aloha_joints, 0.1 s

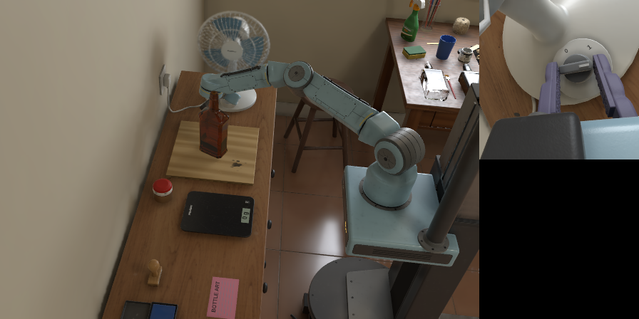R joints 46 81 51 51 -137 99 99, 632 -469 864, -18 -74 -64, -89 41 -22, 33. Torso joints 542. Camera 461 1196 2061, 4 -73 -68, -99 -10 5
[0.801, 1.416, 0.898, 0.893, -2.390, 1.729, 1.735, 0.46, 0.542]

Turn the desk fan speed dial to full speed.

[0.745, 1.448, 0.865, 0.755, -2.379, 1.795, 1.775, 0.36, 0.542]
